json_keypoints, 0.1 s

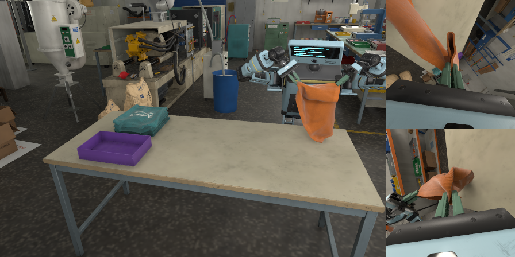R 569 -134 348, 30 64 -71, 11 -76 -64, 10. L 566 70 349, 40 -72 -57, 73 -13 67, 4. Base. Camera 2164 -304 788, -87 -25 -43, -26 97 -3
{"right": {"points": [532.7, -211.0, 433.1, 567.5, -122.8, 358.1, 570.7, -145.7, 338.7]}, "left": {"points": [518.6, 156.6, 417.0, 575.1, 68.4, 357.3, 557.6, 71.4, 341.0]}, "base": [0.0, 0.0, 0.000]}

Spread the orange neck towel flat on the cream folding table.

{"right": {"points": [532.7, -211.9, 432.8, 568.4, -125.5, 356.5, 571.0, -145.6, 339.5]}, "left": {"points": [518.7, 157.8, 416.4, 574.1, 70.2, 355.1, 559.6, 72.7, 341.6]}, "base": [0.0, 0.1, 0.000]}
